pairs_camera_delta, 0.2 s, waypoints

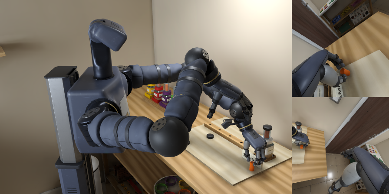R 269 58 1036, 5 92 39, 99 -2 -10, 96, tips 15 -12 123, 21 106 124, 4 106 125, -13 107 122, -28 104 102. L 456 274 1356, 5 92 39, -58 -29 76, 21, tips 15 -28 124, 24 -64 125, 7 -65 125, -10 -40 66, -21 -39 60. Base. Camera 857, -5 -92 -39

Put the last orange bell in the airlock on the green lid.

R: position x=+0 y=+0 z=+0 | L: position x=+1 y=+6 z=+2 rotation rx=+0.0 ry=+0.0 rz=-0.1 grip=-8 thumb thumb_x=+0 thumb_y=-4 thumb_z=+0 index index_x=+0 index_y=+5 index_z=+0 middle middle_x=+0 middle_y=+5 middle_z=+0 little little_x=+0 little_y=+0 little_z=+0 | base forward=+0 left=+0 turn_left=+0.0
